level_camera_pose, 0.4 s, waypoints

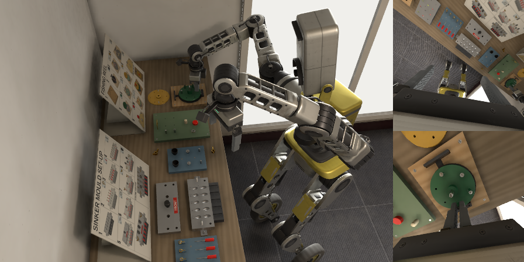R -39 1287 1387, 0 100 0, 16 0 99, 6. L 52 863 735, 0 100 0, -50 0 86, 110. Base. Camera 2166, -2 76 65, 100 3 0
R490822597500600500516500599006 L513716434500600500450500586110 B500500500

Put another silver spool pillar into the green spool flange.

R491823598500600500516500599000
